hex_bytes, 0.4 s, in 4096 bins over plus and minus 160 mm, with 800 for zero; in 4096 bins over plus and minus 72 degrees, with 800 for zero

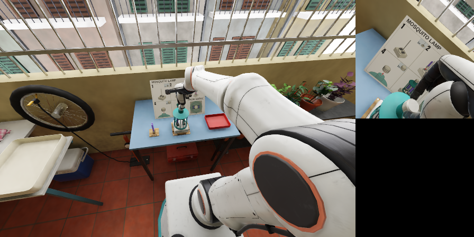R 19 500 546, 1 100 0, -25 0 97, 13, tips 23 43 176, 22 90 178, 10 64 89, -15 60 80, -31 60 72. Base. Head -9 49. Camera 1615, 0 75 66, 100 0 0

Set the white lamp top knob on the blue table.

7F77FD7FE7FC7F65F0FFF800800800800800800800800800800800800800800800800800800800800
